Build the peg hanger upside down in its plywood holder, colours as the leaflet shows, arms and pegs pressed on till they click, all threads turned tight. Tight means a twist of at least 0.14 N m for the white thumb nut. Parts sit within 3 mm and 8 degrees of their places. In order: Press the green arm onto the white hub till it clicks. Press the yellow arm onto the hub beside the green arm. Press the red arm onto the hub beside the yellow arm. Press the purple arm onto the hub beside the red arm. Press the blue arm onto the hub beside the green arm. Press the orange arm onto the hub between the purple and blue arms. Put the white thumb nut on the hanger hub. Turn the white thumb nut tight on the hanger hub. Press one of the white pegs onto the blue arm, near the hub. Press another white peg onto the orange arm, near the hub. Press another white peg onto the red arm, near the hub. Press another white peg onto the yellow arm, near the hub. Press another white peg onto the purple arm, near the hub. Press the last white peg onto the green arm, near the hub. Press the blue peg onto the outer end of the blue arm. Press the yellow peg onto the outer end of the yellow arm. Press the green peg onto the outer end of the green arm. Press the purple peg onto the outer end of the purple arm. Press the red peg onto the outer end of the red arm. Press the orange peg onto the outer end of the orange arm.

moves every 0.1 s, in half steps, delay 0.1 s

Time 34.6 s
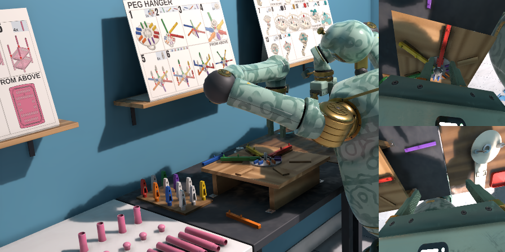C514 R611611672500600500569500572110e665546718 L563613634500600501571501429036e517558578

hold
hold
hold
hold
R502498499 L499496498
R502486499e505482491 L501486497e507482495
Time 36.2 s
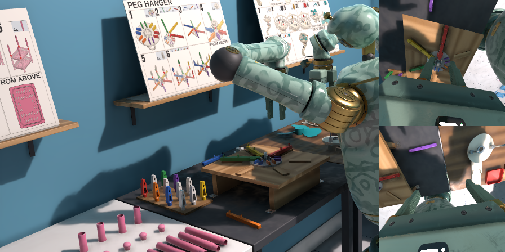C514 R611601672500600500569500572110e668533713 L563601634500600500570500429036e522544574

B500503500
B501512500
B501523500
B501534501
B502544501
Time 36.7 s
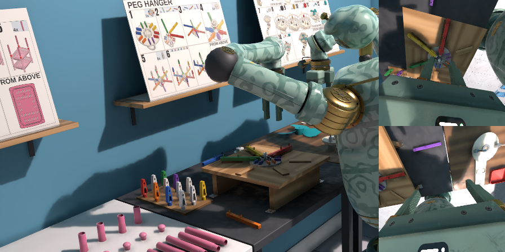C514 R604601665500600500569500572110e661533707 L556601628500600500571500429036e515544568

B502551500
B502555500
B502558500
B502558500
B502556500
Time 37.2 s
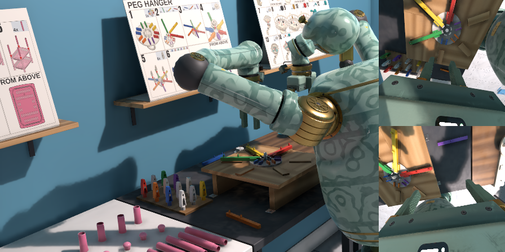C514 R582601644500600500569500572110e640533686 L534601607500600500571500429036e493544547

B502550500
B502542500
B502533501
B501523500
B500511500
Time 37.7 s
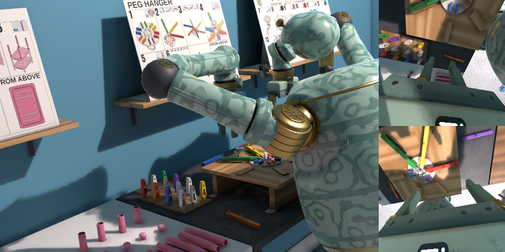C514 R567601629500600500569500572110e624532671 L519601592500600501571500429036e478544532

hold
hold
hold
hold
hold
